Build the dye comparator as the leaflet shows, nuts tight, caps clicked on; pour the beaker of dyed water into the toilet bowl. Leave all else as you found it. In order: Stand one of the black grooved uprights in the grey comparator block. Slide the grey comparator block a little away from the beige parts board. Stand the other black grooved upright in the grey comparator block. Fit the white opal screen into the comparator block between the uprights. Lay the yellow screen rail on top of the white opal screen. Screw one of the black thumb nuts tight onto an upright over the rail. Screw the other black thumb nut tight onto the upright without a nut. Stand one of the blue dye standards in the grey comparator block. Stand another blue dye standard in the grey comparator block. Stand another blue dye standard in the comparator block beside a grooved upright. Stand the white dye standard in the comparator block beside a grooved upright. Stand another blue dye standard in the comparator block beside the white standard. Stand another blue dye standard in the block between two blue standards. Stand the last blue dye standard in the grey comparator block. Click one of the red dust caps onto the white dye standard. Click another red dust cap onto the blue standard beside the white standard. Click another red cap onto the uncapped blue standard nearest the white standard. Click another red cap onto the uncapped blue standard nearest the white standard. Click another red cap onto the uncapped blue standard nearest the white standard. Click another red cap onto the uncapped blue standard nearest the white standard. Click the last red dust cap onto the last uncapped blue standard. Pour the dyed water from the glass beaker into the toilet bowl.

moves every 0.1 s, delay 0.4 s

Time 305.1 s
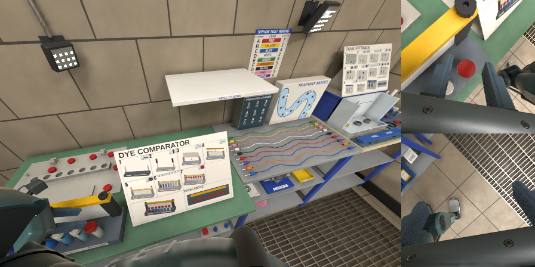C540 R601645250509594533597500474110e602565162 L410615294535584540575500433044e380526212 E515540

L465518545495473503500e480497555
L475522549495472503500e480505560
L484524550495473502500
L492525551495474501500
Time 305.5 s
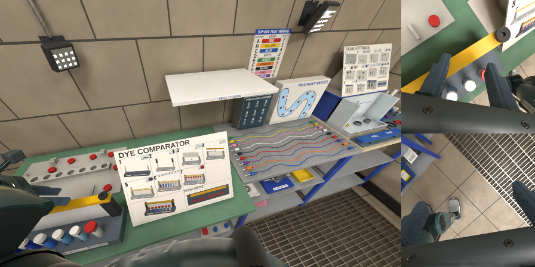C540 R601645250509594533597500474110e602565162 L397603305523587543588500453046e379520216 E515540

L497526551495474501500
L502526551495474501500
L506526551496475500500
L508526551496476500500
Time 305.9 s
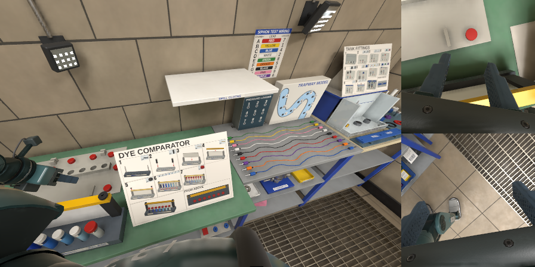C540 R601645250509594533597500474110e602565162 L386611324505591542599500489046e371522239 E515540

L508526549496476499500
L508530546496475499500
L507536539496474498500
L506541527496476498500
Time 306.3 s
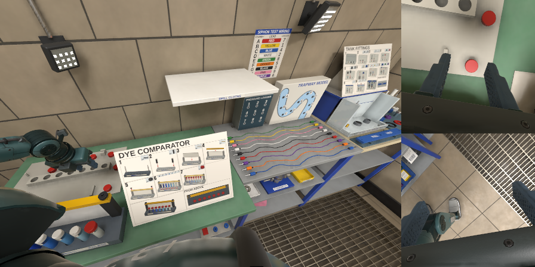C540 R601645250509594533597500474110e602565162 L386622345492594534597499525046e370536264 E515540

L503540514497479498500
L501526505498487499500
hold
hold
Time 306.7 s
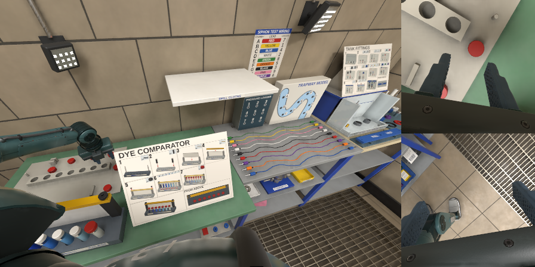C540 R601645250509594533597500474110e602565162 L389633362485596525585499553046e378551286 E515540

hold
L501510501e503500503
L501518502500501500500
L501520502
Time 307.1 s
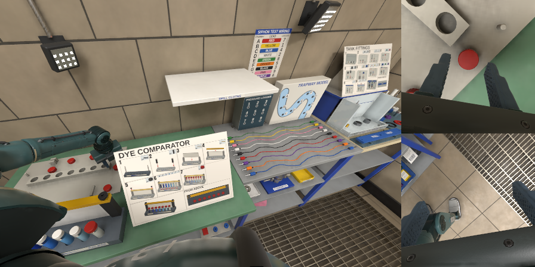C540 R601645250509594533597500474110e602565162 L390646367483597517569500573046e385559293 E515540

L500516501
L500513500
L501511500
L501507500
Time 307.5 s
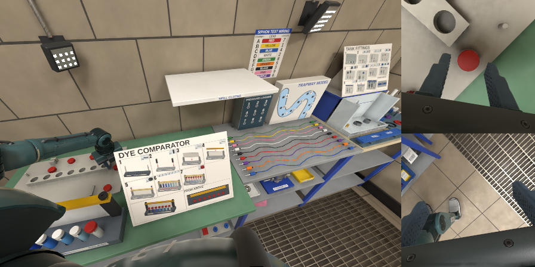C540 R601645250509594533597500474110e602565162 L391649368483597517569500572046e386559295 E515540

hold
hold
L500499500501500500460
L500500500501500500460
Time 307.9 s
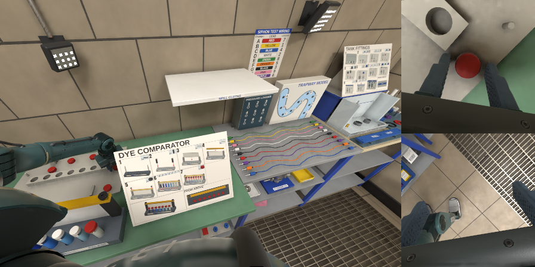C540 R601645250509594533597500474110e602565162 L391655368483597517570500572046e388562296 E515540

L499500500500500500460
L500500500500500500466
hold
L500500500
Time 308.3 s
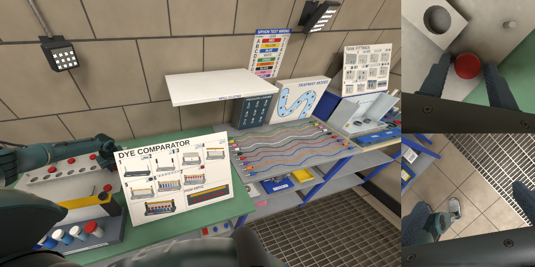C540 R601645250509594533597500474110e602565162 L391656368483597517570500572043e388563296 E515540

hold
hold
hold
L500483499
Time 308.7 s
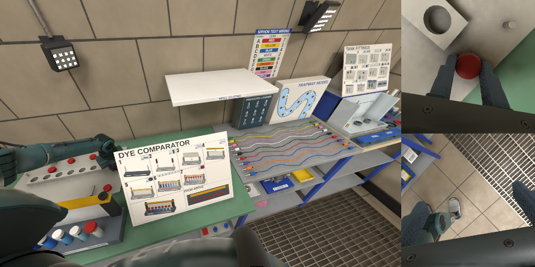C540 R601645250509594533597500474110e602565162 L391656368483597518570499572031e388563296 E515540

L500464497499502500500
L499450493500504500500
L499448487499507500500
L498448480499510500500
L499451474499514500500
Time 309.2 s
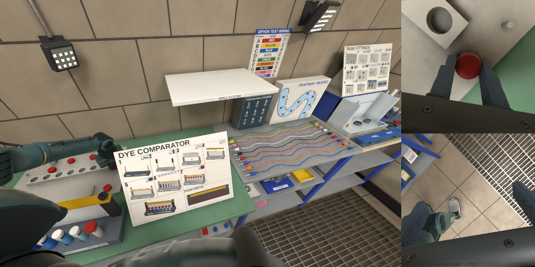C540 R601645250509594533597500474110e602565162 L391651368483597518570499572031e387561295 E515540

L498455468500517499500
L498458463499520499500
L498460459499521499500
L498462456499523500500
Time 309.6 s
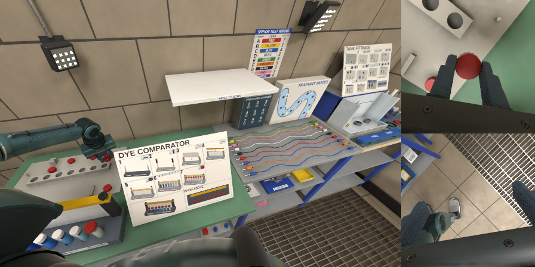C540 R601645250509594533597500474110e602565162 L390632363484597519576500565031e378551286 E515540

L499465454499524499500e492477446
L502469452499524499500e497478446
L505475450499525499500e501480444
L507481447499526500500e506480444
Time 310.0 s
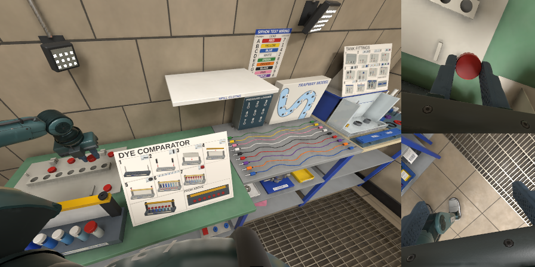C540 R601645250509594533597500474110e602565162 L389612346490597523592500538031e371539269 E515540

L511491445499526499500e510483445
L515501445499526499500e513486448
L517513447500526499500e515490455
L518524451500526499500e514492465
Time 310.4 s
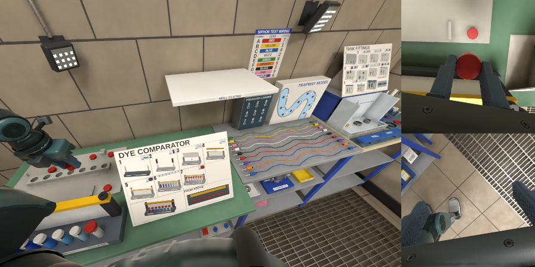C540 R601645250509594533597500474110e602565162 L390601329497597525600501509031e369529246 E515540

L516536460500526499500e508496481
L512544469499526500500e500501497
L508546480499524500500
L504543489500520500500
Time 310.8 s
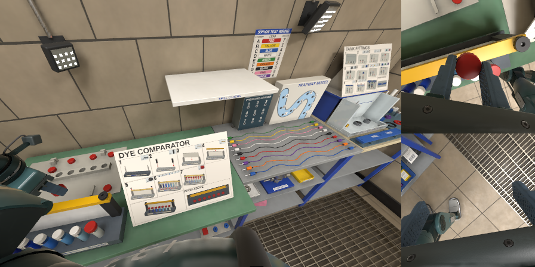C540 R601645250509594533597500474110e602565162 L396602304507597523594501467031e374524225 E515540

L502526495500512500500
L500510498
hold
hold
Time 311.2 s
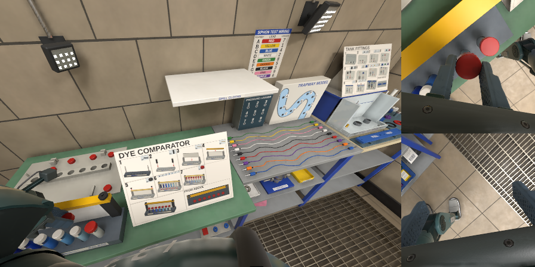C540 R601645250509594533597500474110e602565162 L401620293515597519577500436031e375524222 E515540

L499505499500499500500
L498511497
L497513496500499500500
L497513497500499500500e498506502
